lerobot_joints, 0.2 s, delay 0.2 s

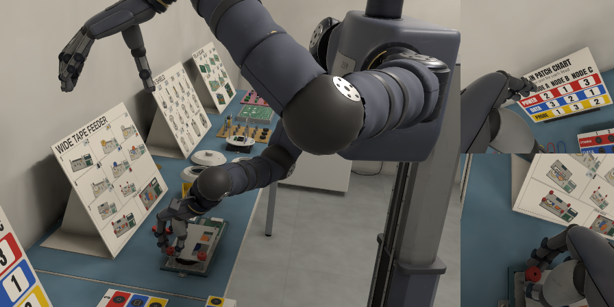R joints 18 0 -52 91 -23 -105 90, 453 -27 51, 0 0 -100, 71 -70 0, 18, tips 15 30 125, 24 62 126, 7 63 126, -10 40 66, -21 39 60. L joints 92 51 -58 103 70 -98 44, 560 255 503, 0 0 -100, -100 0 0, 96, tips 15 12 123, 21 -106 124, 4 -106 125, -13 -107 122, -28 -104 102. Torso joints 861. Base. Camera 475 1068 699, -12 -93 -35, -99 10 7
{"right_j1.pos": 18.0, "right_j2.pos": 0.1, "right_j3.pos": -52.4, "right_j4.pos": 91.0, "right_j5.pos": -23.3, "right_j6.pos": -104.9, "right_j7.pos": 89.7, "right_grip.pos": 18, "right_thumb_x.pos": 14.6, "right_thumb_y.pos": 29.9, "right_thumb_z.pos": 124.9, "right_index_x.pos": 23.6, "right_index_y.pos": 62.2, "right_index_z.pos": 126.2, "right_middle_x.pos": 6.5, "right_middle_y.pos": 63.0, "right_middle_z.pos": 125.9, "right_ring_x.pos": -9.9, "right_ring_y.pos": 40.4, "right_ring_z.pos": 66.2, "right_little_x.pos": -21.5, "right_little_y.pos": 38.8, "right_little_z.pos": 59.6, "left_j1.pos": 91.7, "left_j2.pos": 50.9, "left_j3.pos": -57.7, "left_j4.pos": 102.9, "left_j5.pos": 69.8, "left_j6.pos": -97.9, "left_j7.pos": 44.4, "left_grip.pos": 100, "left_thumb_x.pos": 15.1, "left_thumb_y.pos": 12.0, "left_thumb_z.pos": 123.1, "left_index_x.pos": 21.1, "left_index_y.pos": -105.7, "left_index_z.pos": 124.2, "left_middle_x.pos": 4.0, "left_middle_y.pos": -106.2, "left_middle_z.pos": 125.3, "left_ring_x.pos": -12.5, "left_ring_y.pos": -106.9, "left_ring_z.pos": 121.5, "left_little_x.pos": -28.1, "left_little_y.pos": -104.4, "left_little_z.pos": 102.2, "t1.pos": 861.4, "forward.pos": 0.0, "left.pos": 0.0, "turn_left.pos": 0.0}

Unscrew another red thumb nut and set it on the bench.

{"right_j1.pos": 18.8, "right_j2.pos": 10.3, "right_j3.pos": -57.2, "right_j4.pos": 99.6, "right_j5.pos": -14.5, "right_j6.pos": -92.3, "right_j7.pos": 74.9, "right_grip.pos": 1, "right_thumb_x.pos": 15.7, "right_thumb_y.pos": 42.9, "right_thumb_z.pos": 120.4, "right_index_x.pos": 22.7, "right_index_y.pos": 54.1, "right_index_z.pos": 123.4, "right_middle_x.pos": 5.5, "right_middle_y.pos": 56.7, "right_middle_z.pos": 122.9, "right_ring_x.pos": -9.9, "right_ring_y.pos": 40.4, "right_ring_z.pos": 63.7, "right_little_x.pos": -21.0, "right_little_y.pos": 38.8, "right_little_z.pos": 57.1, "left_j1.pos": 91.6, "left_j2.pos": 50.9, "left_j3.pos": -57.7, "left_j4.pos": 103.0, "left_j5.pos": 69.7, "left_j6.pos": -97.9, "left_j7.pos": 44.5, "left_grip.pos": 100, "left_thumb_x.pos": 15.1, "left_thumb_y.pos": 12.0, "left_thumb_z.pos": 123.1, "left_index_x.pos": 21.1, "left_index_y.pos": -105.7, "left_index_z.pos": 124.2, "left_middle_x.pos": 4.0, "left_middle_y.pos": -106.2, "left_middle_z.pos": 125.3, "left_ring_x.pos": -12.5, "left_ring_y.pos": -106.9, "left_ring_z.pos": 121.5, "left_little_x.pos": -28.1, "left_little_y.pos": -104.4, "left_little_z.pos": 102.2, "t1.pos": 862.4, "forward.pos": 0.0, "left.pos": 0.0, "turn_left.pos": 0.0}
